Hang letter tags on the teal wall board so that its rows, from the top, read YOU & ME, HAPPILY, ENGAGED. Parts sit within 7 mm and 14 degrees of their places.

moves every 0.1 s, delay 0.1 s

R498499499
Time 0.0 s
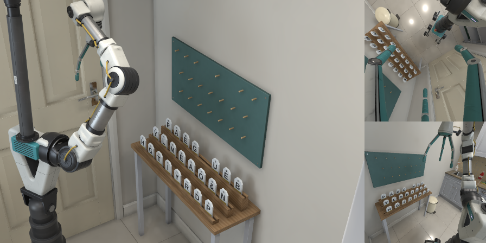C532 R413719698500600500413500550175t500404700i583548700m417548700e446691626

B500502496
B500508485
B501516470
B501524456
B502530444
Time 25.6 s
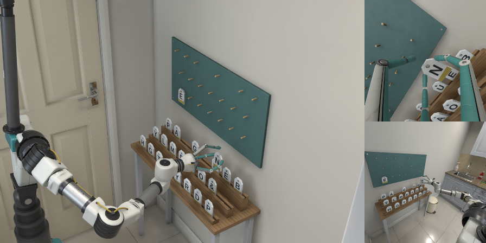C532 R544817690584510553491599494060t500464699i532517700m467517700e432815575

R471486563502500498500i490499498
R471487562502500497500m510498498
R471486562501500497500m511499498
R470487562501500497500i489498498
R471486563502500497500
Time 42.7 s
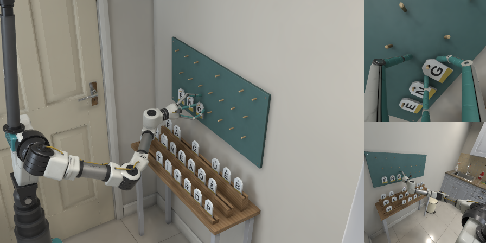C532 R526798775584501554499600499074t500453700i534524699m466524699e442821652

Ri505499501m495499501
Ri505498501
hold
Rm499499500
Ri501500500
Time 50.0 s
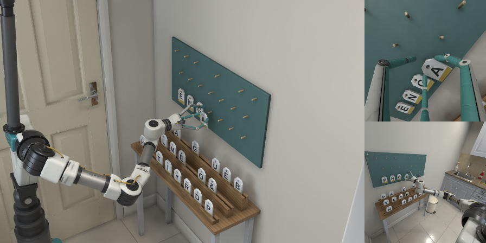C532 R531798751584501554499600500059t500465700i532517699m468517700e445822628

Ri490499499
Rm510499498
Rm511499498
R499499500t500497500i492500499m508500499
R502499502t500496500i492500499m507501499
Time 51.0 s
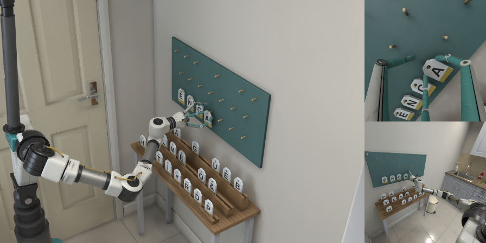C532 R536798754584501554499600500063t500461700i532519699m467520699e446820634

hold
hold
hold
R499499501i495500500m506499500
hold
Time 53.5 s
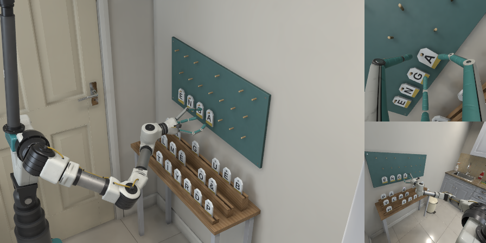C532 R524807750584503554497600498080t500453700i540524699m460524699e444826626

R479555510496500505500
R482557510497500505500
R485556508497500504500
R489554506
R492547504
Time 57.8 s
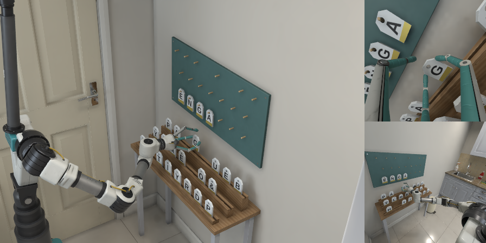C532 R522836758583512554490599493061t500465699i533519700m468520700e437836633

R512445475503500495500m508497498
R517450467503500495500i491497498
R520454462503500495500m509497498
R523459459503500495500
R525462458i490498499
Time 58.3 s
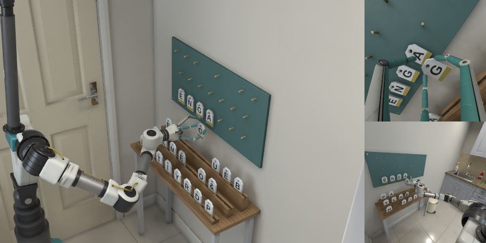C532 R528813747584505554496600497059t500465699i532517699m468517699e442828623

R528467464501500497500
R529471473m510499499
R527480486
R522488497i489499498m511499499
R513494502
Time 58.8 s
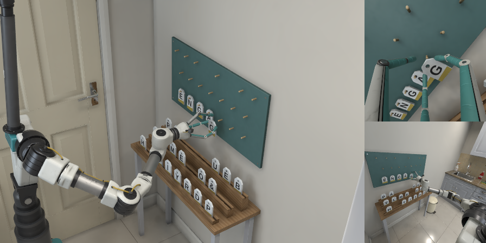C532 R542799732584501554500600499059t500465699i532517700m468518700e445820613

hold
Ri488499498m512498498
hold
Rm513498498
Ri488498498
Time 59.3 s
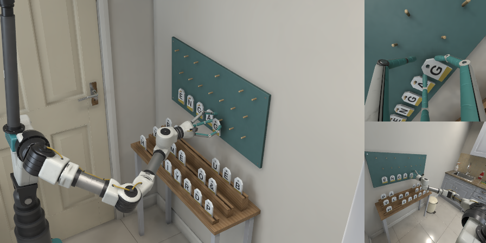C532 R544798733584501554500600499059t500465699i532518700m468518700e446819614

Rm514498498
hold
Ri487498497m514498497
hold
Ri487498498m515498497
Ri486498498
Rm515498497
hold
R500498502t500496500i488499498m512500498
R503498504i489499498m511500498
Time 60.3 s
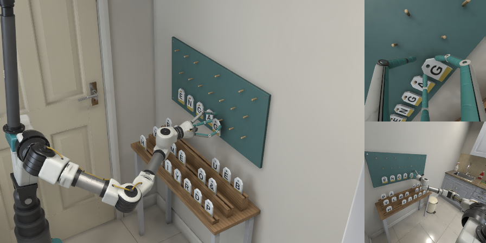C532 R544798733584501554500600499060t500464699i532518700m468518699e446819615

R507498507
R511498508i489500498m510499498
R512498509m510499498
R510499508
R507500506i490499498m510499498
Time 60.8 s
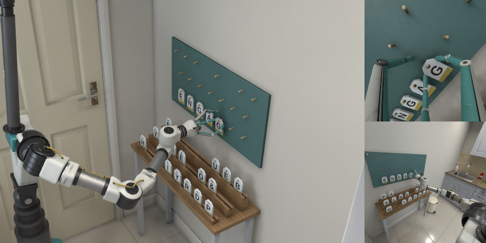C532 R549798736584501554500600499063t500461699i532520699m468519699e446819618

hold
Rm509500498
Ri490499499m509500499
Rm508500499
Ri491499499
Rt500494500i496502499m503503499
Rt500492500i500504499m499505500
Ri501505499m497506500
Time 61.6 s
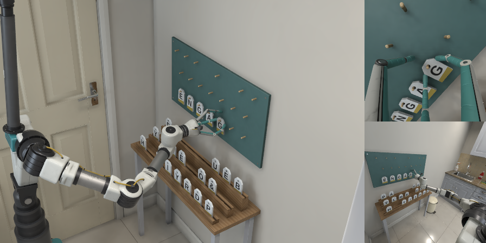C532 R550798737584501554500600499066t500458699i533520699m467520699e447819621

Ri502504500m496505500
Ri503503500m496503500
R498497500i505500501m495499501
Ri505499501
hold
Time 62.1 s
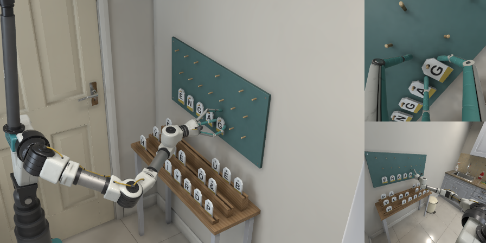C532 R550799737584501554500600499078t500454699i537525699m462525699e447819621

Rm499499500
Ri501500500
hold
hold
R491498496
R483499491
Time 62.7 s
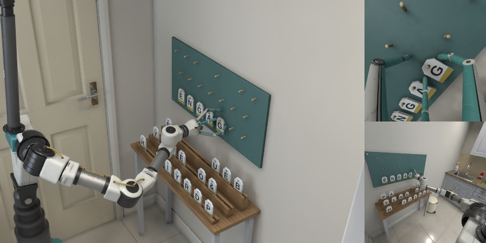C532 R550798737584501554500600499080t500454699i540523700m459523700e447819620

R473500486
R467504484
R459514490500500501500
R454524498
R450534507499500502500
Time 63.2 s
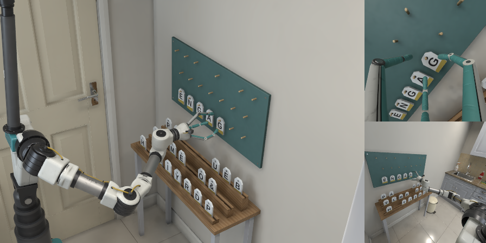C532 R535803732584502554499600499080t500454699i540523700m459523700e444823610

R450540513498500503500
R450543516498500504500e489521503
R451544517498500504500
R452545517498500504500
R452545517497500504500
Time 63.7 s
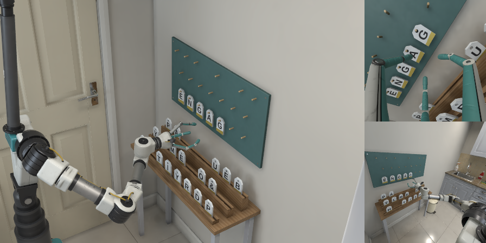C532 R516820737584507554494600497080t500454699i540523700m459523700e439831611

R455548515
R459550514498500503500
R470553510
R480550507
R489542504
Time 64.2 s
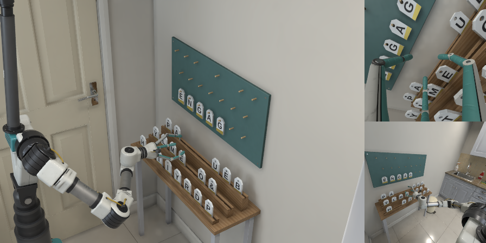C532 R498845743584512553489599494080t500454699i540523700m459523700e430844615

R495530502
R498516500
hold
hold
hold
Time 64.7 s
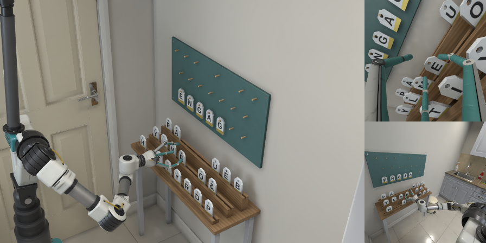C532 R497854743584512554489599494080t500454699i540523700m459523700e428847615

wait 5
R507501505
R514503509
R517504511
R514504509
R508501505
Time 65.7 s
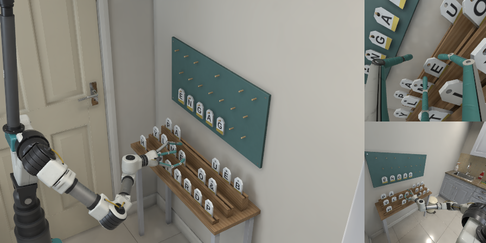C532 R501855746584512554489599494080t500454699i540523700m459523700e428847618

R503500503
hold
hold
hold
Rt500503500i498498500m503499500
Rt500508500i493496500m507496500
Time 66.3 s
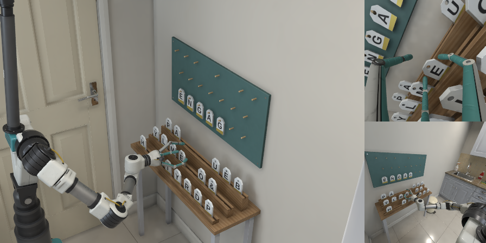C532 R504856747584512554489599494079t500454699i540523700m460523700e429847620

Rt500501500i498499500m502499500
Rt500512498i485491497m515491497
Rt500502500i498499500m502499500
Rt500504501
Rt500509499i485493498m515493498
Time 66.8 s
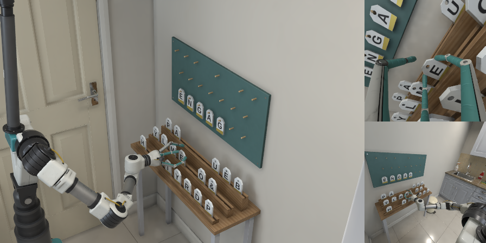C532 R504856747583512554489599494064t500463699i534519699m466519699e429847620

Rt500525494i467481490m533481490
Rt500528491i459477485m541477485
Rt500489503i499506501m501506501
Rt500479506i501508502m499508502
Rt500478505i500509501m500509501
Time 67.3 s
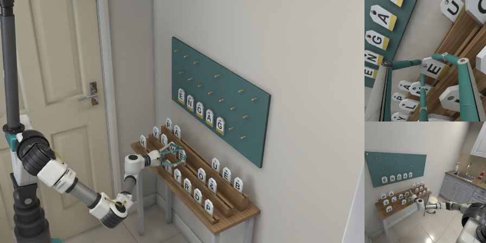C532 R504856747583512554489599494056t500469699i533515700m467515700e429847620

Rt500495501i497507500m503506500
Rt500501500
Rt500503499i496503499m504503499
Rm505501499
R499498500i495500499m505500499
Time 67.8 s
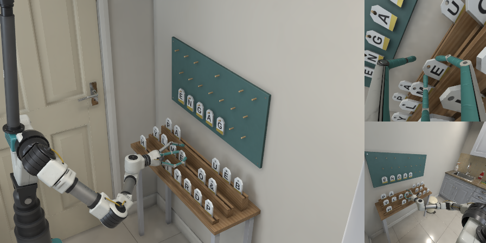C532 R504855747584512554489599494062t500465699i533521700m467521700e429847620

R499492500m505499499
R499484500i494499500m506499500
R498470501m506498499
R498457500i494497499m507498499
R500444499i493496499m507497499e516480500
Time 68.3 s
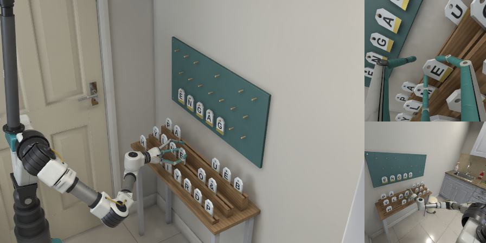C532 R504849747583512554489599494062t500465699i533521700m467520700e430845619

R503437497500501499500m507497499e519476499
R510436491501500498500i492497499m508497499
R518440485501500497500i492497499m508497499
R529448475502500497500i491497499m508497499
R537456470502500496500m509497499
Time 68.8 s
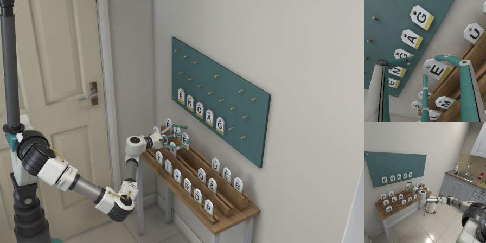C532 R508823743584510554491599495060t500465699i533518700m468518700e437835618

R543465465502500496500
R546470462503500496500i491498498
R547473461503500496500i490498498m510498498
R547475461502500496500
R548475461i490498498
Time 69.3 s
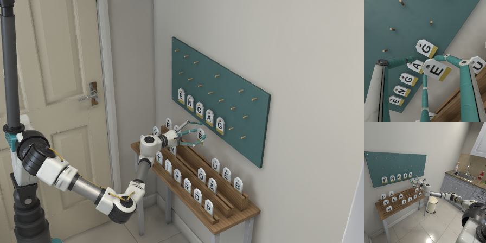C532 R530808726584503554498600499060t500465699i532518700m468518700e441825603

R548475463501500498500i489498498m511498498
R548475469
R547480477
R541485489m512497498
R531491498i488498498
